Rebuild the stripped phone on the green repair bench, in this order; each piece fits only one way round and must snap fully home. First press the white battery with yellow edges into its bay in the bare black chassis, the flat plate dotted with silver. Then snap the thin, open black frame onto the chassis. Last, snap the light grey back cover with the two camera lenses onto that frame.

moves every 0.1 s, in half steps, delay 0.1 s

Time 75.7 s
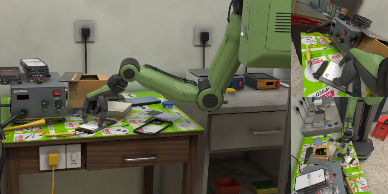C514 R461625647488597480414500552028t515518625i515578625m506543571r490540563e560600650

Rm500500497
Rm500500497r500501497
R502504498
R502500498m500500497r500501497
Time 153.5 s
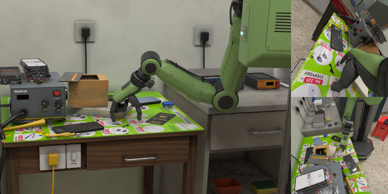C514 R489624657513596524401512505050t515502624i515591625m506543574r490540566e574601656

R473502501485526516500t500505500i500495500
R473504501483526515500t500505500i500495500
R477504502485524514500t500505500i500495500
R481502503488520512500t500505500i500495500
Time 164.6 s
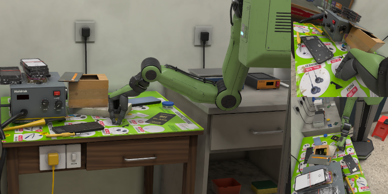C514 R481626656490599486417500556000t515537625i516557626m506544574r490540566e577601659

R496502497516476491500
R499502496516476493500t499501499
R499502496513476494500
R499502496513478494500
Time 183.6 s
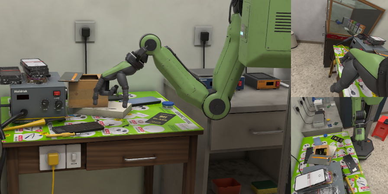C514 R478599615493595470403500523055t515499624i515595625m506544574r490540566e562601626

hold
hold
hold
hold
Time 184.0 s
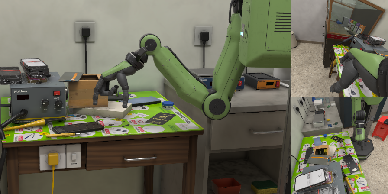C514 R478599615493595470403500523055t515499624i515595625m506544574r490540566e562601626

done
